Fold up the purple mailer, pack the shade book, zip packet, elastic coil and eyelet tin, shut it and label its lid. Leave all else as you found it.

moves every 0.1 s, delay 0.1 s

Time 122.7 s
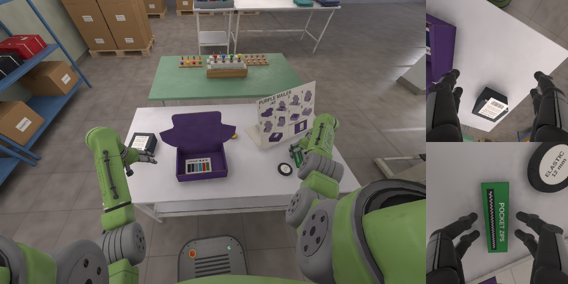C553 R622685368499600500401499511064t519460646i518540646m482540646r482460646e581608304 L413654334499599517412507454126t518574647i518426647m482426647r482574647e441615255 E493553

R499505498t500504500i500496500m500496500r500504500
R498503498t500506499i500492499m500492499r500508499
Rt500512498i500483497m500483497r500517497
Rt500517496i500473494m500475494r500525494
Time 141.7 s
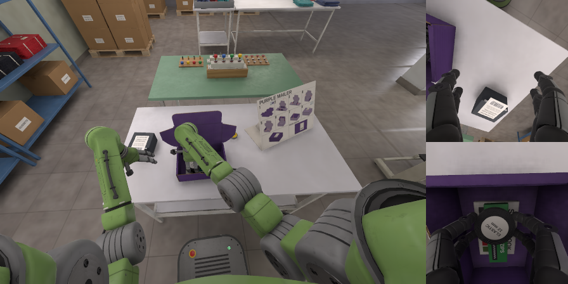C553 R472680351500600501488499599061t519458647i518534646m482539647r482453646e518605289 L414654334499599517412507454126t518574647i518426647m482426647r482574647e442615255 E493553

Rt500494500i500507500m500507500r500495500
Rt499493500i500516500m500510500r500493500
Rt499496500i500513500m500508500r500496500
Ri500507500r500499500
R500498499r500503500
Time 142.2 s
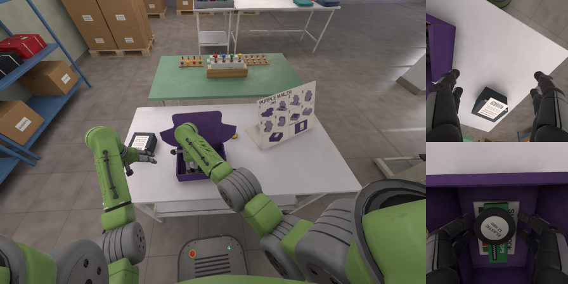C553 R472680351500600501488499599080t518452647i518548647m482547647r482447646e518605289 L414654334499599517412507454126t518574647i518426647m482426647r482574647e442615255 E493553

R501493499r500504500
R501487499e500498500
R501478499
R501470499
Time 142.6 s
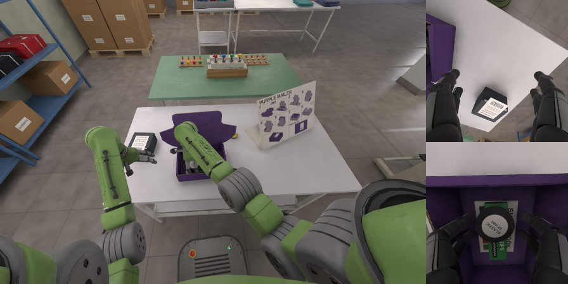C553 R472677351499600501488499599080t518452647i518548647m482548647r482451646e518605289 L414654334499599517412507454126t518574647i518426647m482426647r482574647e442615255 E493553

R501464499
R501464499
R501477499
R501492499
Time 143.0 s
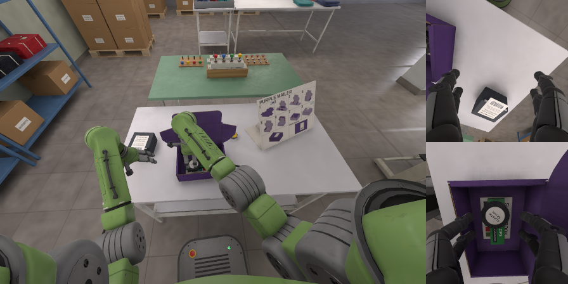C553 R472661351499600502488498599080t518452647i518548647m482548647r482451646e519598288 L414654334499599517412507454126t518574647i518426647m482426647r482574647e442615255 E493553

hold
hold
R518491493500510500500t500501500i500499500m500499500r500502500e511504491
R535482487500521500500t500504500i500493500m500493500r500507500e522507482
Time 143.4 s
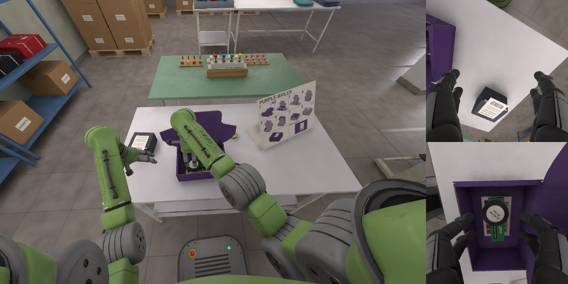C553 R472661351499600501488499599080t518452647i518548647m482548647r482451646e518598288 L414654334499599517412507454126t518574647i518426647m482426647r482574647e442615255 E493553

R543482487501526501500t500501500i500499500m500499500r500501500
R546486492501527502500
R546491499502527504500r500498500
R545496505503527505500
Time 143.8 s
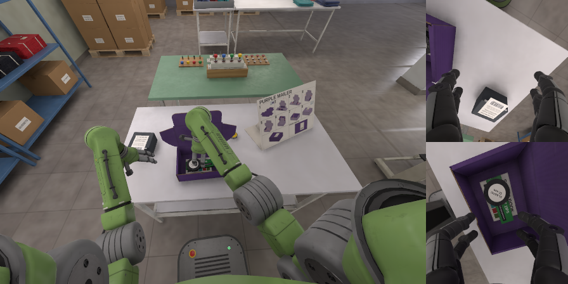C553 R488654347498600503523497597076t518454647i518546647m482546647r482454646e529599279 L414653334500599517412507454126t518574647i518426647m482426647r482574647e442615255 E493553

R544501509504527505500
R544503512505527506500
R544504513506527507500
R543504513507526507500
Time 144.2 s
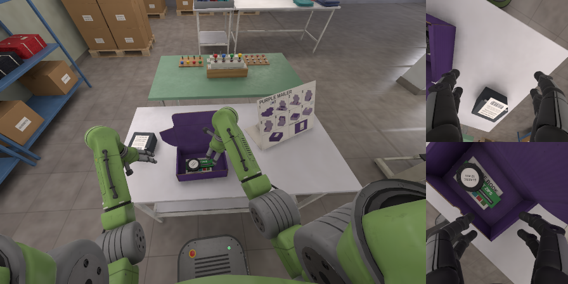C553 R507654351491599511560496580077t518453647i518547647m482547647r482453646e539604272 L414653334500599517412507454126t518574647i518426647m482426647r482574647e442615255 E493553

R544506515507525507500
R543509518508523508500
R540513521509516508500
R535516524511508508500
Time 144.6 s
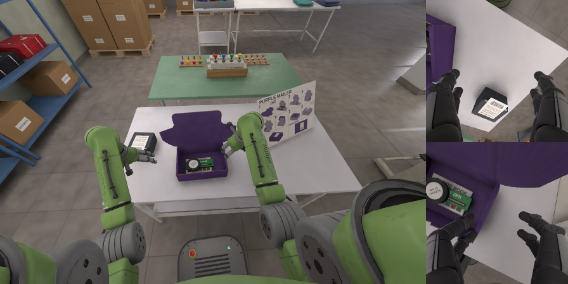C553 R528657360485595527587499549077t518453647i518547647m482547647r482453646e545610267 L414653334499599517412507454126t518574647i518426647m482426647r482574647e441615256 E493553

R529519527512500508500
R524521528512494507500
R518522531511490506500
R513521533510488505500
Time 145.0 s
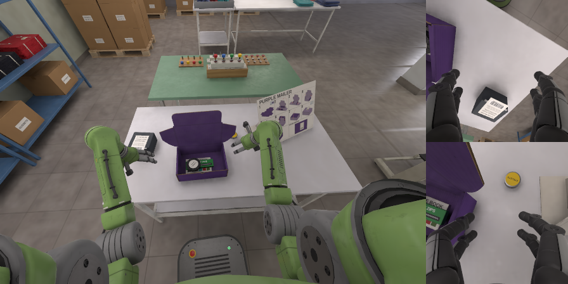C553 R538664371476589540587502549077t518453647i518547647m482547647r482453646e548615269 L414653334499599517412507454126t518574647i518426647m482426647r482574647e441615255 E493553

R506517534507489502500
R500512533504491500500
R494506531500493497500
R489502528497494496500
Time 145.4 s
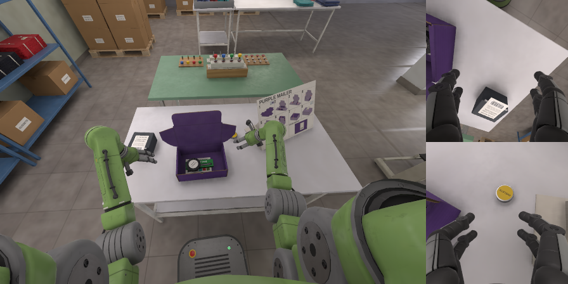C553 R541672385465583543579501562077t518453647i518547647m482547647r482453646e551617282 L414653334499599517412507454126t518574647i518426647m482426647r482574647e441615255 E493553

R485499527495496494500
R485498524494497494500
R490497515497498496500
hold
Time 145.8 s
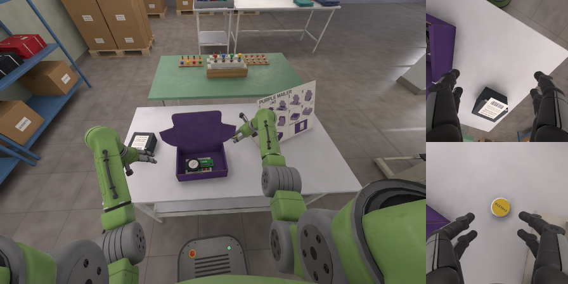C553 R537673397469589534574500567077t518453647i518547647m482547647r482453646e550610299 L414653334499599517412507454126t518574647i518426647m482426647r482574647e441615255 E493553

hold
Re499518501
R500499499500500500500
hold
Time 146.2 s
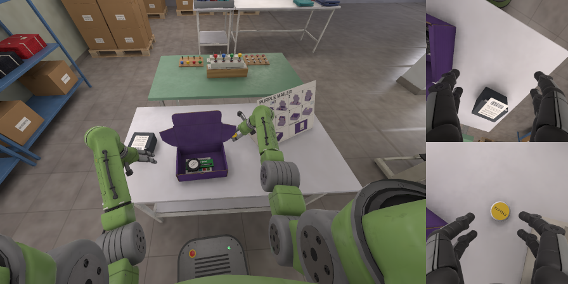C553 R536673398470589534574500567077t518453647i518547647m482547647r482453646e550609300 L414653334499599517412507454126t518574647i518426647m482426647r482574647e441615255 E493553

R497502503499501499500
R493507509498502498500
R490510513497503497500
R489511515496503497500
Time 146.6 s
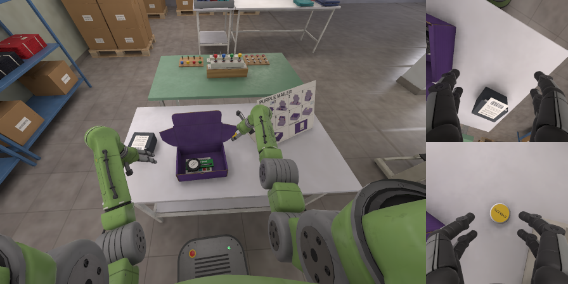C553 R534674400471590532575500566077t518453647i518547647m482547647r482453646e549608303 L414653334499599517412507454126t518574647i518426647m482426647r482574647e441615255 E493553

R489511515496503497500
R490511515497503497500
R492512511498503497500t500505500i500495500m500495500r500505500
R496512506i500493500m500493500r500507500
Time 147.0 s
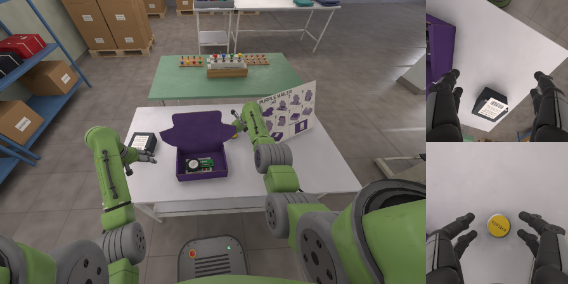C553 R530680407477593528578501563077t518453647i518547647m482547647r482453646e546603314 L414653334499599517412507454126t518574647i518426647m482426647r482574647e442615255 E493553

R498510501t500502500i500498500m500498500r500502500
R500506499t500504500i500496500m500496500r500504500
R500503499t500506499i500492499m500492499r500508499
Rt500512499i500482498m500483498r500518498
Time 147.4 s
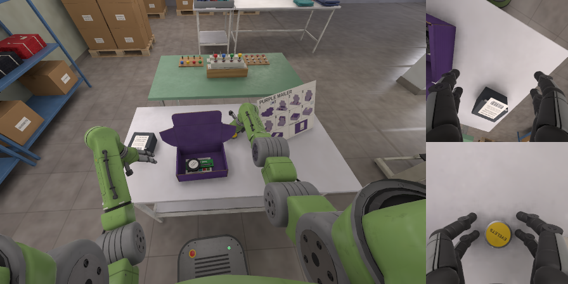C553 R529684409479594528579500562066t518459647i518541647m482542646r482458646e544602318 L414653334499599517412507454126t518574647i518426647m482426647r482574647e442615255 E493553

Rt500518497i500474495m500473495r500528495
Rt500497501i500505501m500503501r500497501
Rt500499501i500503502m500503501r500497501
Rt500502501i500500502
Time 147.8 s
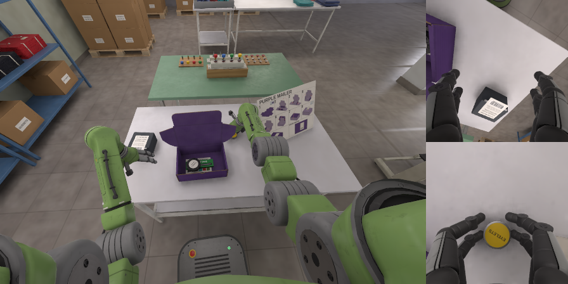C553 R529684410479594528579500562035t518472645i518523644m482532646r482468645e544602319 L414653334499599517412507454126t518574647i518426647m482426647r482574647e442615255 E493553

Rt500505500i500496500r500499501
Rt500505500i500495500
Rt500504500i500495500
Rt500504500
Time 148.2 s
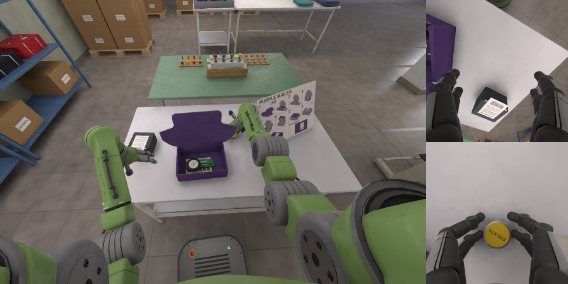C553 R529684410479594528579500562038t518472646i518526646m482534646r482466646e544602319 L414653334499599517412507454126t518574647i518426647m482426647r482574647e442615255 E493553

Rt500504500i500495500
Rt500504500i500495500
Rt500504500i500495500
Rt500504500i500495500
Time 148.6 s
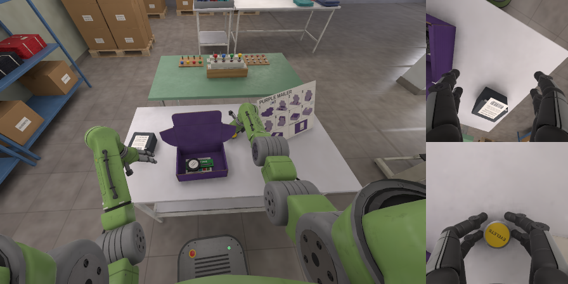C553 R529684410479594528579500562027t518477646i518520647m482534646r482466646e544602319 L414653334499599517412507454126t518574647i518426647m482426647r482574647e442615255 E493553

Rt500504500i500495500
Rt500504500i500495500
Rt500504500i500495500
Rt500504500i500495500
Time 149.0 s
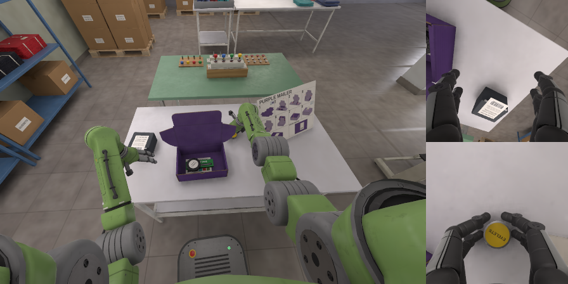C553 R529684410479594528579500562015t518483646i518514647m482534646r482466646e544602319 L414653334499599517412507454126t518574647i518426647m482426647r482574647e442615255 E493553

Rt500504500i500495500
Rt500504500i500495500
Rt500504500i500495500
Rt500504501i500495500
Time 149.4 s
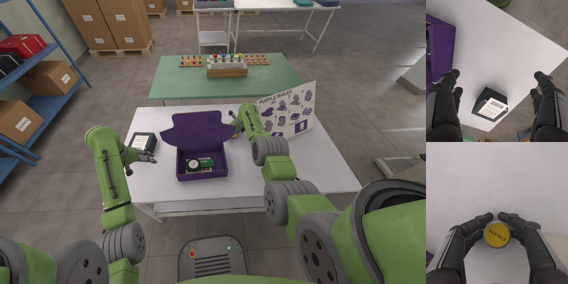C553 R529684410479594528579500562005t518487646i518509647m482534646r482466646e544602319 L414653334499599517412507454126t518574647i518426647m482426647r482574647e442615255 E493553

Rt500504501i500497500
Rt500505500
Rt500502499i500497499m500498500r500502500
Rt500506496i500490495m500490499r500510499
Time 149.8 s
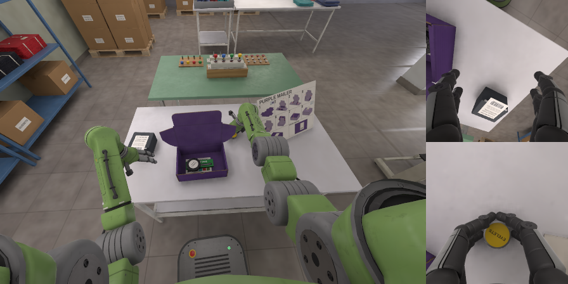C553 R529684410479594528579500562000t518492647i518505647m482534646r482467646e544602319 L414653334499599517412507454126t518574647i518426647m482426647r482574647e442615255 E493553

Rt500503498i500493497m500495500r500505500
Rm500495500r500506500
hold
hold
hold
Ri500495498
hold
hold
hold
Rt500503499
hold
hold
hold
Ri500496498
Rt500502499
hold
hold
Rt500502498
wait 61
Ri500497498
hold
hold
hold
hold
hold
hold
hold
hold
hold
hold
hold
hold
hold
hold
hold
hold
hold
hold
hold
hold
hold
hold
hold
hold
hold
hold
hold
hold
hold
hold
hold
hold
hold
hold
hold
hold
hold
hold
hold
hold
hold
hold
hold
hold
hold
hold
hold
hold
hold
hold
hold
R502494496e501509493
R504486493
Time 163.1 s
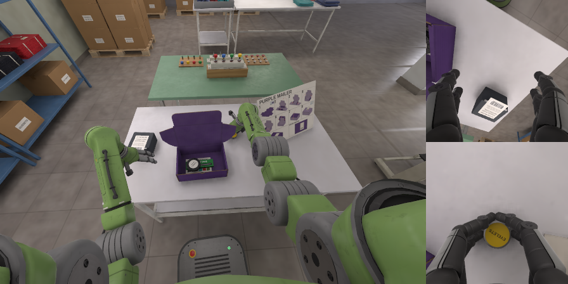C553 R529684410479594528579500562000t518491646i518504646m482533646r482467646e544602319 L414653334499599517412507454126t518574647i518426647m482426647r482574647e442615255 E493553

R508480488503498502500r500505499
R512479481504496503500
R516482474505496505500
R518485472507497506500
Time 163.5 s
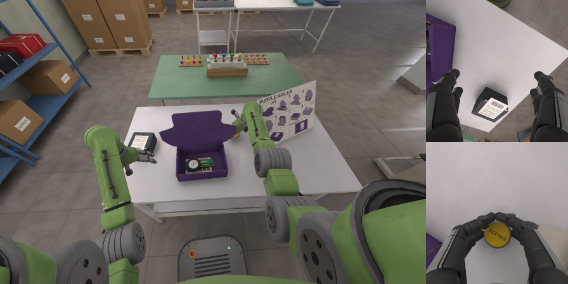C553 R532677404476592530577499564000t518491646i518504646m482534647r482468647e547607309 L414653333499599516412507454126t518574647i518426647m482426647r482574647e442615254 E493553

R519493469508498507500
R519496468508500508500
R517498467507502507500
R513496466506504506500
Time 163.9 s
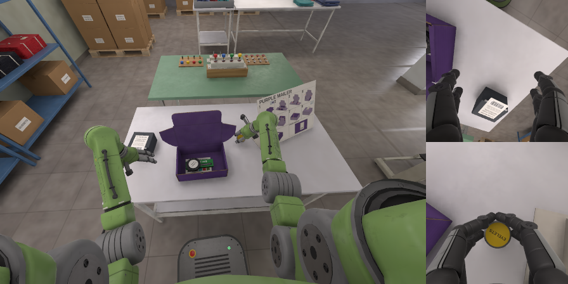C553 R539673392467586540576499565000t518491646i518504646m482534647r482468646e551616291 L414653334499599517412507454126t518574647i518426647m482426647r482574647e441615255 E493553

R504489463501508503500
R495482460495511499500
R486476461490514495500
R480473464487515493500
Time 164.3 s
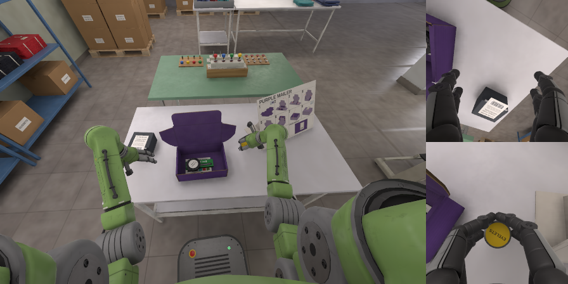C553 R541669377468583545583501556000t518491646i518504646m482534647r482468646e550619272 L414653334499599517412507454126t518574647i518426647m482426647r482574647e441615255 E493553

R474473467486512492500
R468478471488508493500
R459486478492502496500
R451495485495496498500
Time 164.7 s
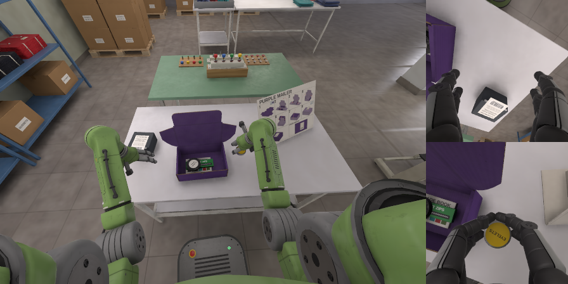C553 R529658362486593533592500540000t518491646i518504646m482534647r482468646e545611265 L414653334499599517412507454126t518574647i518426647m482426647r482574647e441615256 E493553

R447500490497491499500
R446502493498489500500
R447503493499489500500
R449506493500490500500
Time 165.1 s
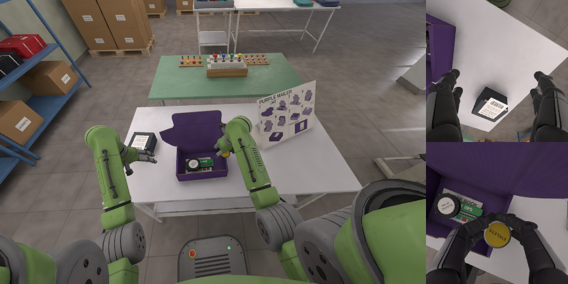C553 R509658358485595528587499550000t518491646i518504646m482534647r482468646e541610267 L414653334499599517412507454126t518574647i518426647m482426647r482574647e441615256 E493553

R463517495500492501500
R479527497500495501500
R492533498
R499533499
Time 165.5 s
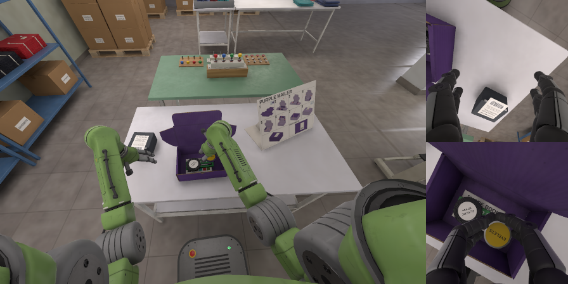C553 R492667356482595525580499560000t518491646i518504646m482534647r482468646e537613270 L414653334499599517412507454126t518574647i518426647m482426647r482574647e442615255 E493553

R502526500
R501516500
R501508499
R501505499
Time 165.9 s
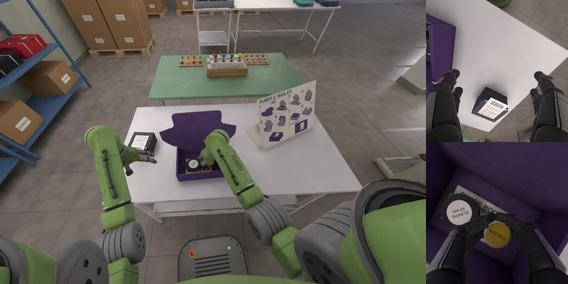C553 R492676356482595525580500560000t518491646i518504646m482534647r482468646e537615270 L414653334499599517412507454126t518574647i518426647m482426647r482574647e441615255 E493553

hold
hold
hold
hold
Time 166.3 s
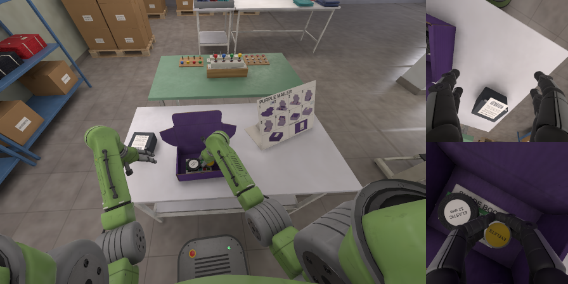C553 R492677356481595526580500560000t518491646i518504646m482534647r482468646e537616270 L414653334499599517412507454126t518574647i518426647m482426647r482574647e442615256 E493553

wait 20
Rt500496501i500504501m500497500r500502500
Rt500481502i500521502m500502500r500497500
Rt500472501i500534501m500506500r500493500
Rt500473500i500532500m500506500r500492500
Rm500505500r500492501
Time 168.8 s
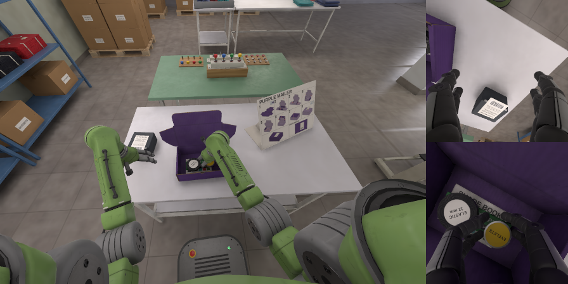C553 R492677356481595526580500560030t518474647i518521648m482536647r482466646e537616270 L414653334499599517412507454126t518574647i518426647m482426647r482574647e442615256 E493553

Rt500494499i500509499r500493501
Rm500501500
hold
R500495499
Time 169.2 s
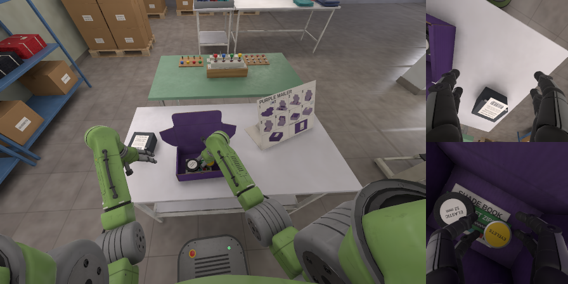C553 R492677356481595525580500560065t518459646i518541647m482540647r482458647e537616270 L414653334499599517412507454126t518574647i518426647m482426647r482574647e442615255 E493553

R500488499i500499500
R500479499t500501501r500502500
R501471499
R501465499
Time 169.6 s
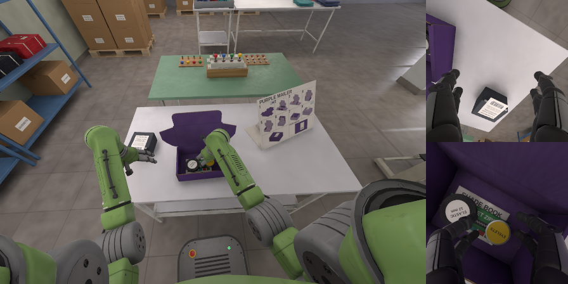C553 R492673356481595526580500560065t518459646i518541647m482540647r482457647e537614270 L414653334499599517412507454126t518574647i518426647m482426647r482574647e442615255 E493553

R501463499r500502500
R501474499
R501489499
hold
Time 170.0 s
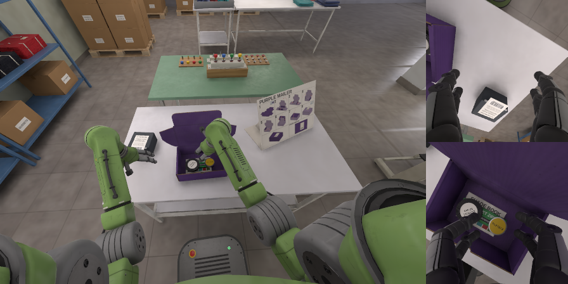C553 R492659356481595526580499560064t518460647i518540647m482540647r482460647e537610270 L414653334499599517412507454126t518574647i518426647m482426647r482574647e442615255 E493553

hold
R514483500499496504500t500502500i500498500m500498500r500502500 L507492507495494492500t500498500i500502500m500502500r500499500
R527465500499492508500t500507500i500493500m500493500r500507500 L513484515491489483500t500492500i500507500m500507500r500493500
R533457500499490509500t500512500i500488500m500488500r500512500 L514480518489488480500t500488500i500512500m500512500r500489500
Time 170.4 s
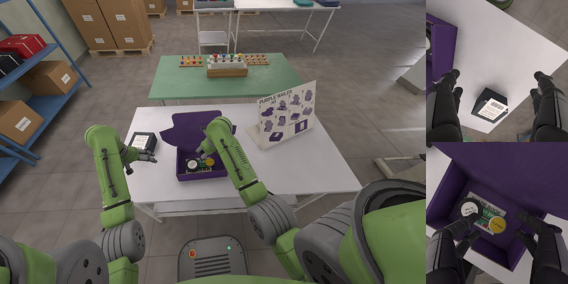C553 R494656356479595525579502561063t518461647i518540647m482540647r482460647e538608270 L415652335504599514414510451126t518573647i518427647m482427647r482573647e441613258 E493553

R534458499499490509500t500513500i500488500m500488500r500512500 L514481517489488480500t500489500i500511500m500511500r500489500
R534458500499491509500t500513500i500488500m500488500r500513500 L514481517489488480500t500492500i500511500m500511500r500490500
R534458500499491509500t500507500i500489500m500489500r500511500 L515482516489488480500t500495500i500511500m500511500r500490500
R533458500499490509500t500506500i500495500m500494500r500506500 L515482516489487480500t500496500i500511500m500511500r500490500
